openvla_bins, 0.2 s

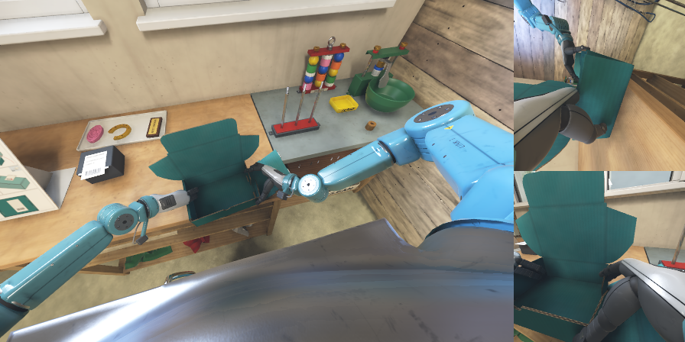R -15 53 618, -68 49 54, -28 -86 43, 96, tips 14 -16 120, 24 108 123, 2 113 122. L -257 90 633, -7 -6 100, -95 31 -5, 6, tips 15 -46 121, 21 -68 124, 4 -67 123. Base. Head -15 57. Camera 608, 0 -54 -84

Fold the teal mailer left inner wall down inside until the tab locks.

128 128 128 128 128 128 255 128 128 128 128 128 128 128 128 128 128 130 131 128 128 128 0 128 129 129 128 128 128 128 128 128 128 128 128 128 128
